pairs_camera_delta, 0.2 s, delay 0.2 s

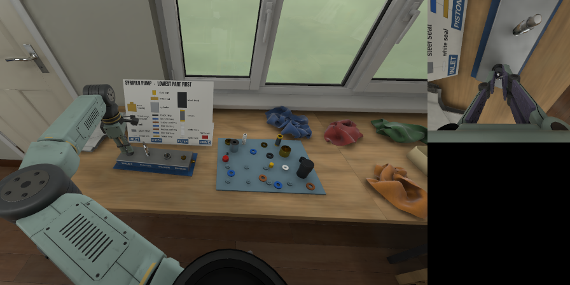R -372 22 720, 0 72 69, 26 67 -69, 13. Base. Camera 1321, 0 -72 -69

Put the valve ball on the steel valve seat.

position x=+0 y=+3 z=+3 grip=-7
